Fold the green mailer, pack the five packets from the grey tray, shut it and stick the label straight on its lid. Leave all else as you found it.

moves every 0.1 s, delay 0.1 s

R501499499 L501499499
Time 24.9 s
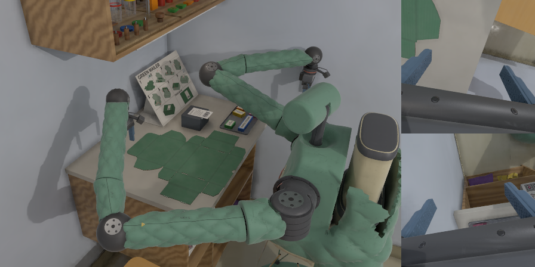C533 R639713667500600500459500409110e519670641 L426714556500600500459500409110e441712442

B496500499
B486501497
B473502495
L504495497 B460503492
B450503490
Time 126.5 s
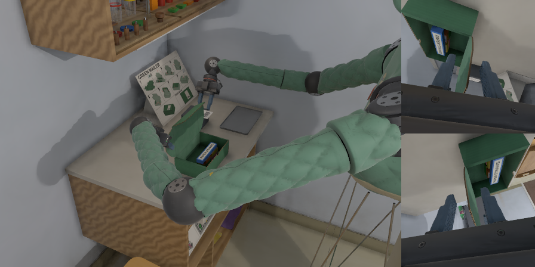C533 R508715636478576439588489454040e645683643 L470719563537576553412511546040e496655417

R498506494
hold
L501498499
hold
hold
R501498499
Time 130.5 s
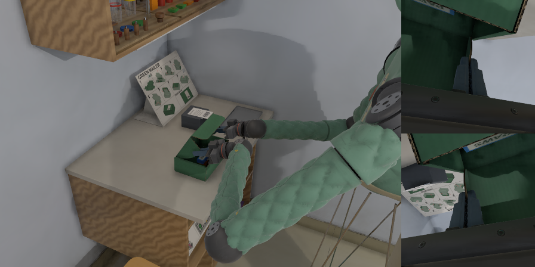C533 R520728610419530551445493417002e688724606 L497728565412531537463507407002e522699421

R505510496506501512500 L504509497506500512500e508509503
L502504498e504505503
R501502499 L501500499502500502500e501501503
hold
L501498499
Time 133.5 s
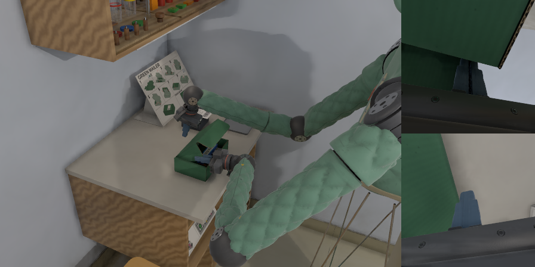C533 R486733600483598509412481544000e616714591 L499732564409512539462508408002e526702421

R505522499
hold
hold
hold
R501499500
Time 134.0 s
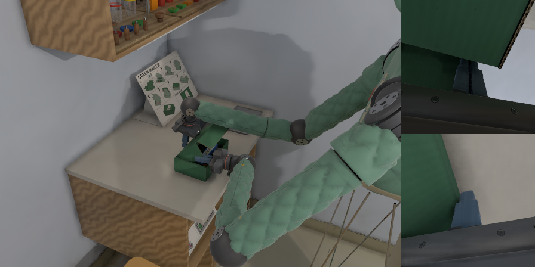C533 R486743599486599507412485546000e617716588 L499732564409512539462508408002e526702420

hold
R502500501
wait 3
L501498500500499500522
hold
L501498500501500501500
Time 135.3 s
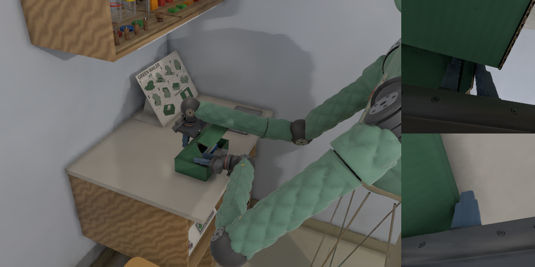C533 R486744599487599507412485546000e617716588 L499732564409511539462509408024e526703421

L541486475486513490500e488482467
L545478470487519488500e482471456
L543473473488524487476e478461453
L534471485490527488500e474454462
R500499501 L526471501491529490500e471451476
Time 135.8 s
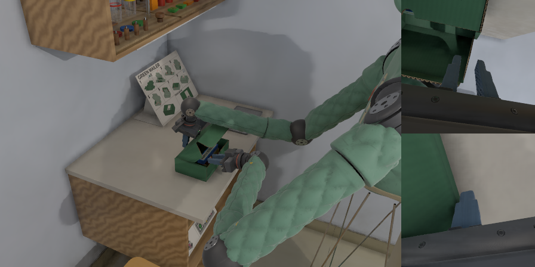C533 R486744599487599507412485546000e617716588 L516725552425535556440499420024e519692403

R500499501501500503500 L518472516492531493500e468448490
R500498502503500506500 L512477527493529495500e467449505
R501498501503500507500 L506485535494524496500e470456521
R502499501503500507500 L502493539494519496500e474464532
R502499501503500507500 L500499541494517497500e476468539
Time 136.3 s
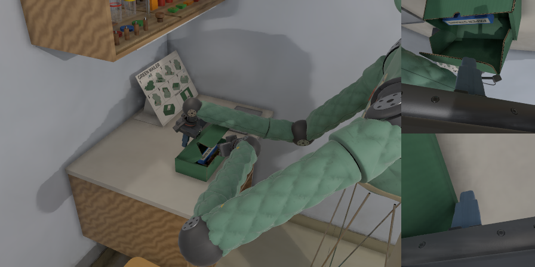C533 R485743599481598510413479545000e620717588 L524713560463551578410499457000e505668400

R501498500503500506500 L499501536495514498500e480471537
L499500520497508499500e489483522
Le495491508
hold
hold
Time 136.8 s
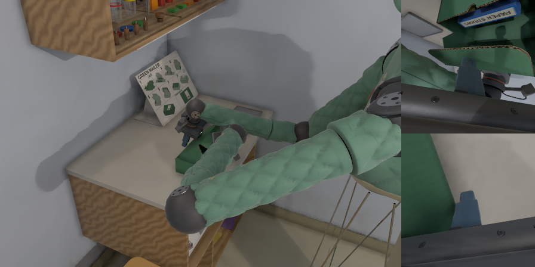C533 R485743599475596513415472545000e623719588 L523714574479557579403500475000e498658412

hold
hold
R501500501 L502500503
R501501501 L502501503
L502500502
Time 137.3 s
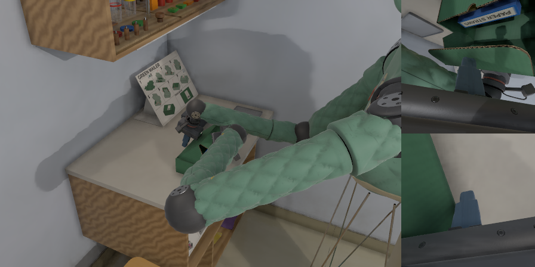C533 R485743599475596513415472545000e623719588 L523714574480557579403500475000e497658413

hold
hold
R501499500502500504500 L501508501
R501498500503500506500 L500516501
R501499500503500506500 L499518502
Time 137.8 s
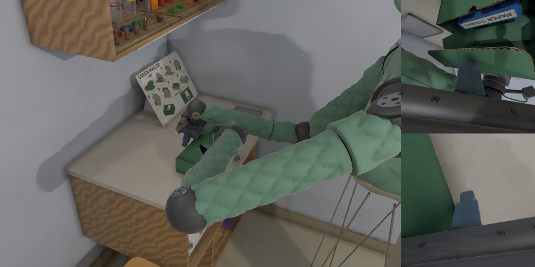C533 R485743599473595514416469544000e623719588 L523716574480557579403500475000e498659413

R501499500502500505500 L496515503
R501499501503500505500 L494515504
R501498501503500506500 L493515504
R501498500503500506500 L492513504e500502508
R501498500503500507500 L492512504
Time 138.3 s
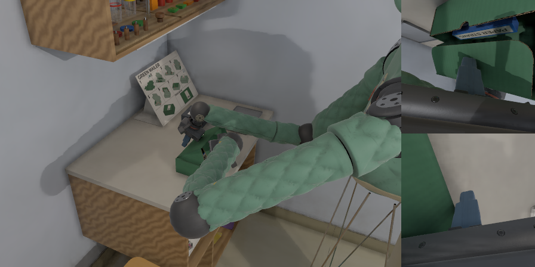C533 R485742600466593518418462543000e627721588 L521724576480557580403500475000e500664414

R501498501504500507500 L494510504
R501498501504500508500e509503502 L496510503
R500497501505500511500 L499510502
R501497501506500513500 L501512500
R501498500507500513500 L503512500
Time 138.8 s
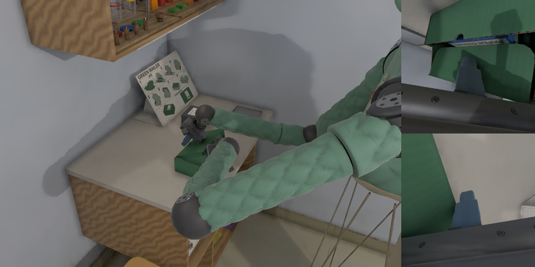C533 R485741600454585524425448540000e632723588 L519731576480557580403500476000e501666415

R501498500506500511500 L503509500
R502499500504500508500 L502505500
hold
hold
hold
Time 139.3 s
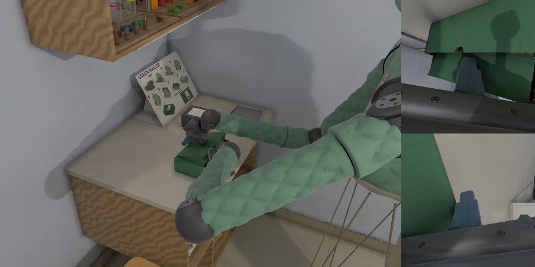C533 R484740600445578529431437537000e638726587 L520735576480557579403500476000e502669415

R501500500503500505500 L508495490
R501499500505500509500e510503501 L515492478500498500500e502499483
R502499500507499512500 L509489468497490498500
R502496500507499514500 L497488464494481495500
R501496501507500515500 L488488463491474493500
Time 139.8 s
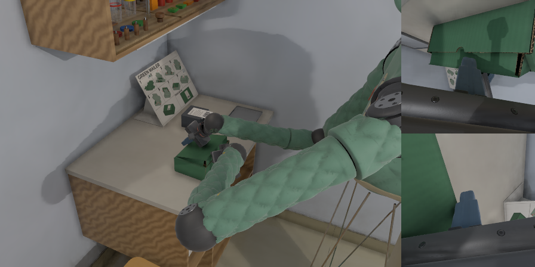C533 R484740600437570533438428532000e642727587 L522733566474560576406501467000e503669408

R501496501507500515500 L482487462490471492500e500498493
R501497501507500513500 L480487463490470492500e498496498
R501498501506500511500 L478488462489469492500e498496500
R501498501504500508500 L479488462489469492500e498497502
R502498500503500506500 L481488464489471493500e498498503
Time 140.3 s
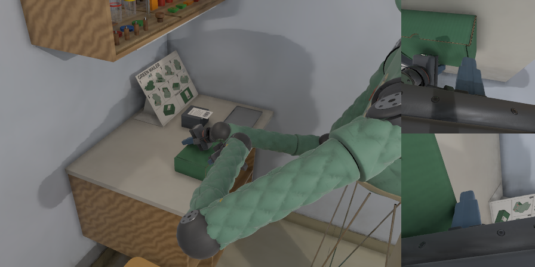C533 R484738600424552540454414524000e650731583 L512727547453576544435504424000e504669403

L488491476493481495500e498498504
R501501500502500503500 L496496491497492498500
R501501501
hold
R501498502501500502530 L500498500499500500500
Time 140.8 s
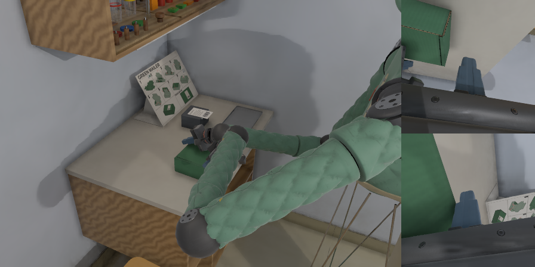C533 R484738600423549541457413523000e652732582 L508725538449582527453501412000e504668403

R502478505e495495507 L493497500498500497500
R505459513501500503500e495492516 L485495501497500494500
R517461529502500505500e511492525 L480494502496500492500
R532482543503499506500e532494529 L481495501496500492500
R541494553504499507500e545494532 L481494501496500492500
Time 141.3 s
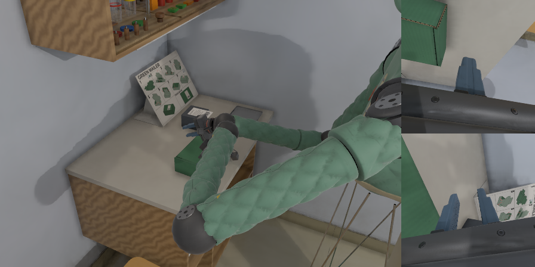C533 R489726608421545542460411521030e654730588 L501724539457587523453500412000e502665403

R543497554504499508500e547492530 L482495501496500492500
R543500554503499508500e547490528 L482495503496500492500
R543500556503498507500e546488526 L483496504496500492500
R542500556503499507500e544487524 L485497505496500492500
R542499555504499507500e542486522 L486497507496500493532
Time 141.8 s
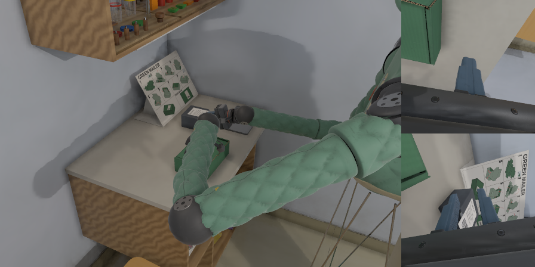C533 R510726636415532542471405515030e680726603 L491722540470594517453501412000e499660405

R543499555504499507500e540485519 L488498512496500493500
R541499552503499507500e535486515 L491500518496500493500
R526499532502499505500 L495501526496500493500
R510499512 L499503534496500493500
L502504539496500493500
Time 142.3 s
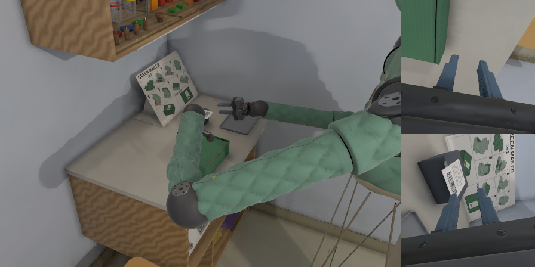C533 R528726658411521541481402510030e701719612 L486722548481598510453500412032e497659416

L505505541496500493500
L506505542497500493500
R501497498 L507505541497500493500e505504554
L507504542497500493500e506501556
L507503539497500494500
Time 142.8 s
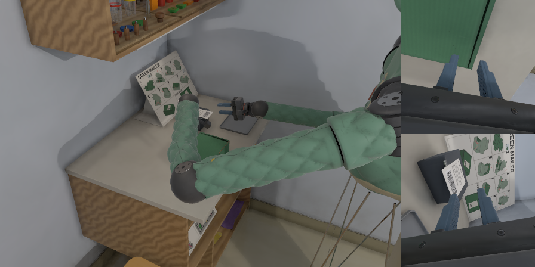C533 R528726659411521541481402509030e701719611 L489726572496600502453500411032e498662442

L505502525
hold
hold
hold
L500498498500500500500
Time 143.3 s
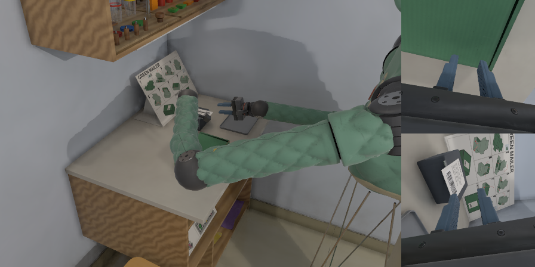C533 R528726659411521541481402509030e701719611 L490727581500600500453500411032e500662454

hold
hold
R500498499
hold
hold
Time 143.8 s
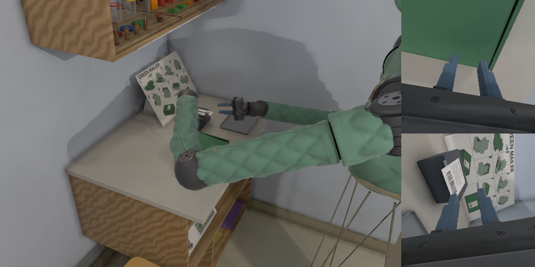C533 R528726659411521541481402509030e701719611 L490727581500600500453500412032e500662455

R500498498
hold
R497506501
R491520504
R486527506
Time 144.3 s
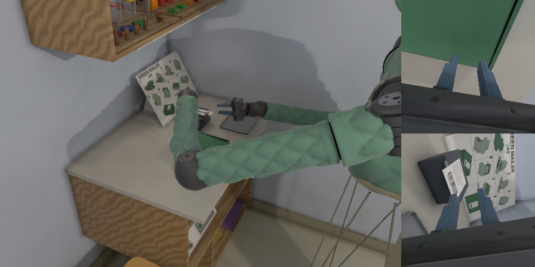C533 R527728659411521541481402509030e700719611 L490727581500600500453500411032e500662455

R482525507
R480516509e471502501
R477509509e468498506 L501498499
R482503508
R489500504
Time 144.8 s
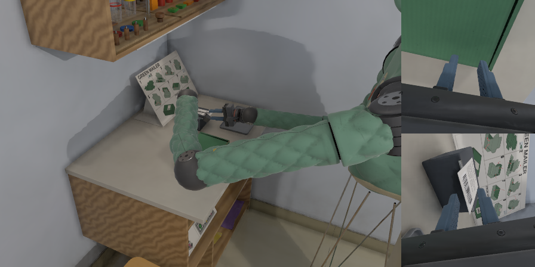C533 R518738664411521541481402509030e689722608 L490727581500600500453500411032e500662455

R496498501
R500498499
hold
R501499498500500500470
R500498499
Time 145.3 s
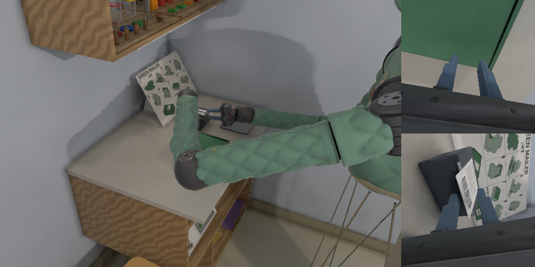C533 R515739665411521541481402509030e686722609 L490727581500600500453500411032e500662455

hold
hold
hold
hold
R505494497
R509487495
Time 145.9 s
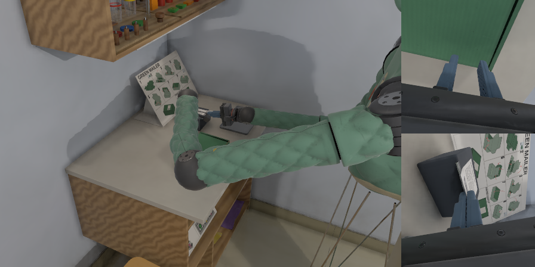C533 R514738665411520541482402509000e686722609 L490727581500600500453500411032e500662455

R512474493
R510465492
R507466485e503493511
R505474475e500500501
R502485461500501500500e497511485
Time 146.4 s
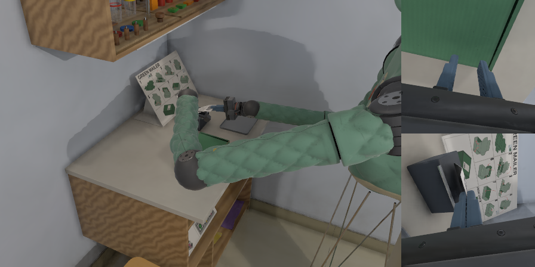C533 R518728663411521542481402509000e692719613 L491727581500600500453500412032e500662455

R500494449e494519470
R500498442501502500500e492524461
R501499442
R501500441500501500500
R500500443500501500500e491520456
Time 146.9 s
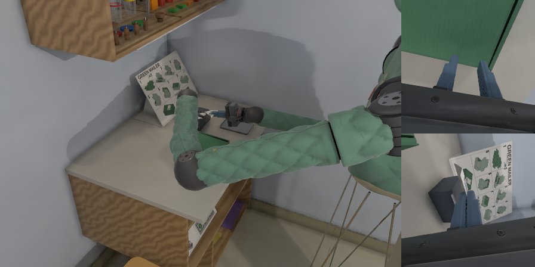C533 R519723637412521543481402509000e692728598 L490727581500600500453500411032e500662455

R500499442500502500500e490519455
R500500441e491518452
R500500442500502501500e491516452
R500500442e491514451
R500502447500501500500e492512453
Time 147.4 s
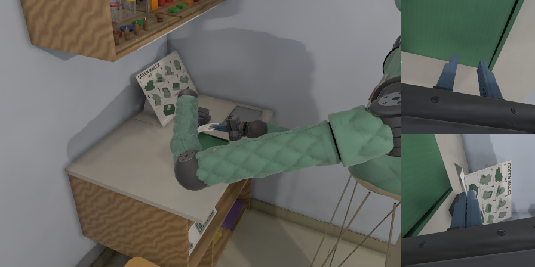C533 R519724607414521546481402510000e690738573 L490727581500600500453500412032e500662455

R500506452500501500500e493510455
R500511470e495505469
R500516485e496503482
R500519497e497501491 L501499500
R500521500e497501493
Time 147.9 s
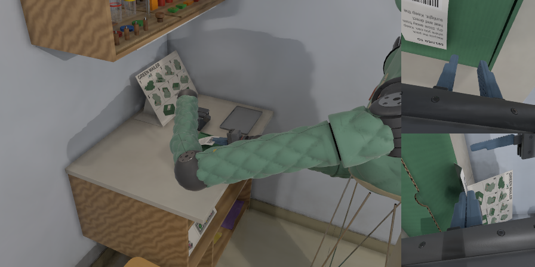C533 R518729588414521547482402510000e689742553 L490727581500600500453500412032e500662455

R500513501e496500497
R501504500
R501499499
hold
hold
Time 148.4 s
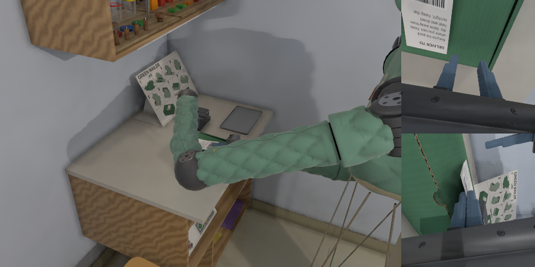C533 R518735588414521547482402510000e690742551 L490727581500600500453500411032e500662455

hold
L511501519
L521504538500501500500
L527508546
L522512539500501500500
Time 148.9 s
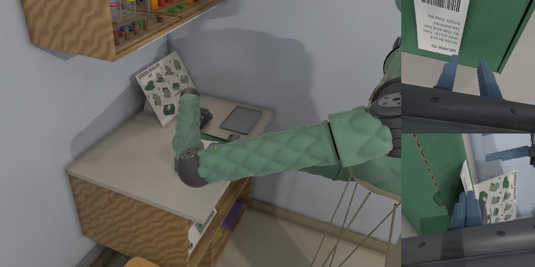C533 R518735588414521547482402510000e690742551 L494728588500600500453500412032e503663463

L514517523e513507528
L506521508e509507515
L500519499
L500515498
L501506499
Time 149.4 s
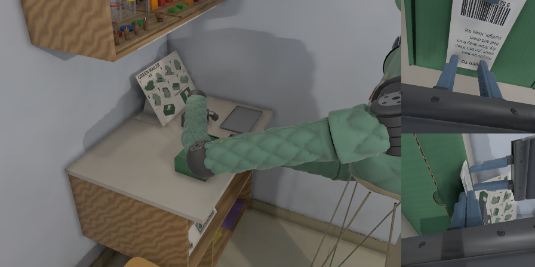C533 R518735588414521547482402510000e690742551 L500738599500600500452500412032e508667473

hold
hold
R501499500500500500510
hold
hold
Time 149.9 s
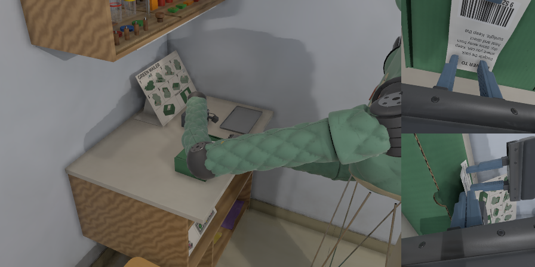C533 R518735588414521547482402510000e690742551 L500739599500600500452500412032e508667474

hold
R503497498
R507495496
R515495492
R525496486e519500492
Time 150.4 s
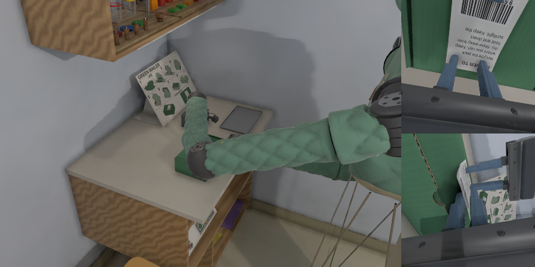C533 R519734588414521547482402510010e691742551 L500739599500600500452500412032e508667474

R530500483499500499500e524499493
R527506486498500496500e520498499
R519516493496500491500e510497512
R508528501492500485500e495497529
R498529507492500485500e484498532
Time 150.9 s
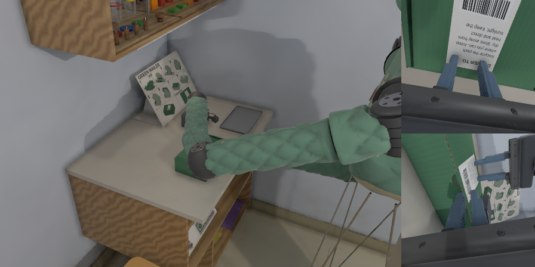C533 R531737582416528546476404514010e702741549 L500739599500600500452500412032e508668474

R492519507495500491500e481499522
R492507505 L504502497
L510503494
L518503490
L523504487
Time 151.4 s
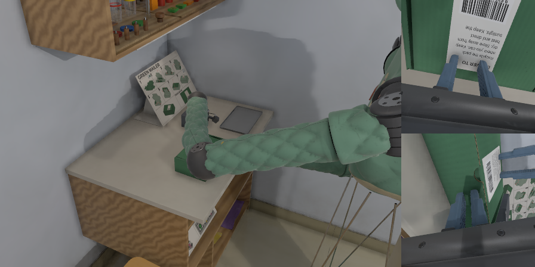C533 R529745585420542543463409521010e698740557 L501739598499600500452500412032e508668473

R498499500 L523504486
L524504486
L525504486e501506492
L525504486
L524503486
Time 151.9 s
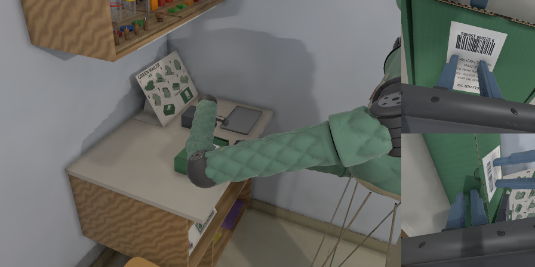C533 R529745585421542543463409521009e698741557 L512739593499600501452500412032e508671467

L525503486
L520503489
R499499500 L511503493
hold
hold
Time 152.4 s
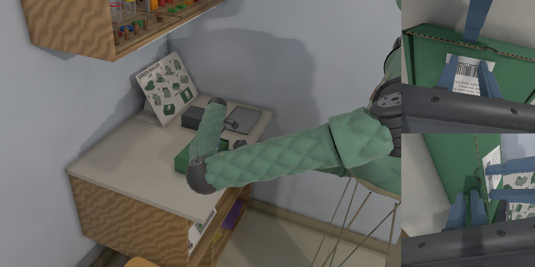C533 R529745585421542543463409521010e698740557 L520739588499600501452500412032e508673463

hold
R511489497 L501487497
R524478498500500499540 L501473493500500500538
R533468509499500497540e520493523 L501465476504500507500e486486476
R535463523498500495540e517489540 L502470457508500514500e483486454
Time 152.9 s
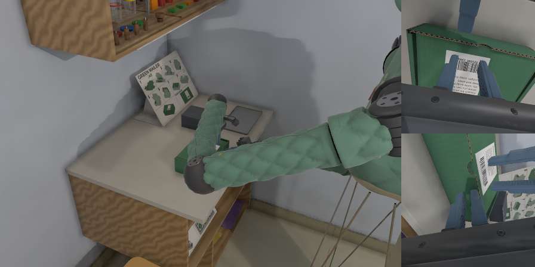C533 R535740585421543543462410521010e701740557 L521733586499600501452500412034e507671461

R535458534497500494540e513486551 L501476442510500519500
R533459538496500493530e511483554 L501480438511500520500
R533458542496500492500e510480556 L500481434511500521500
R531461539496500492500e508479551 L501481435511500520500
R521474525e503486533 L501482434511500521500
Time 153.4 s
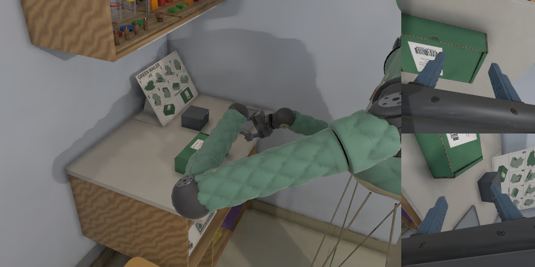C533 R551722601426554540453416526070e712732581 L521723559469593517452500412070e499665431

R508489510 L501482438510500520500
L501488458507500513500
hold
R500500500 L500500499
hold
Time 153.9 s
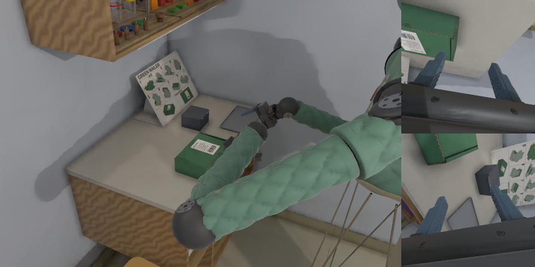C533 R556715607428557539450418528070e714728589 L521716536446579530452501413070e501663405

hold
hold
R502497499 L501498498
R502497499 L501498497
R502498499
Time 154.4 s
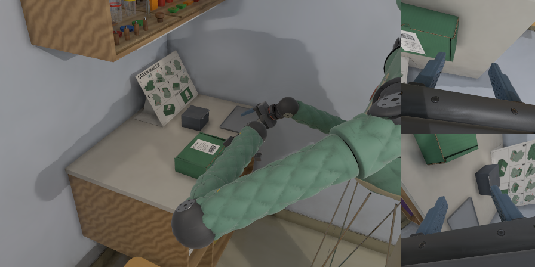C533 R556715608428557539450418528070e714728589 L521716536446579530452500412070e501663405

hold
hold
hold
hold
hold
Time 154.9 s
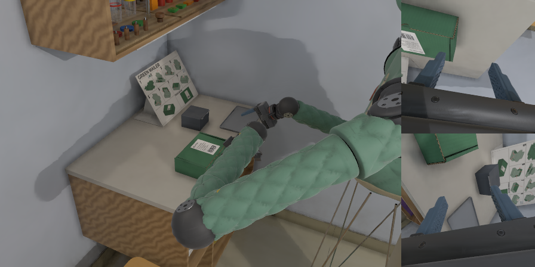C533 R556715608428558539450418528070e714728589 L521716536446579530452500412070e501663404

hold
hold
hold
